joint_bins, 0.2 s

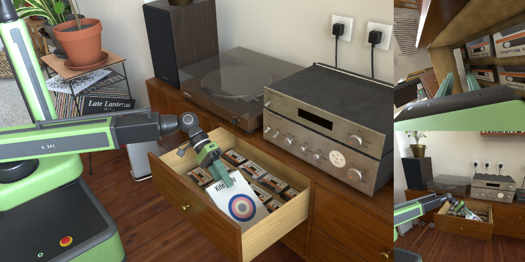R joints -58 127 -49 -67 159, 595 542 113, 80 -3 -60, -60 -1 -80, 35. Torso joints 171. Camera 1337 -6 920, -72 44 -53, 58 81 -10

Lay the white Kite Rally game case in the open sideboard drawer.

128 128 128 128 128 92 128
